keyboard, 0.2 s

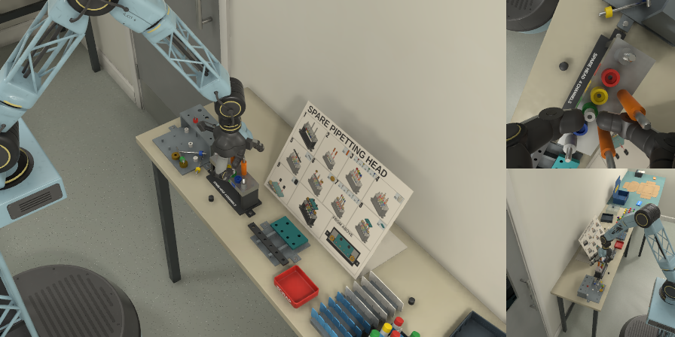R -55 1401 1329, 1 100 3, 49 -3 87, 13, tips 0 -19 158, 30 110 168, 0 17 160, -30 112 167. Base. Camera 1509, 0 72 69, 100 0 0

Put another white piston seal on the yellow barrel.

> index 0 8 -7 ring 0 7 -6
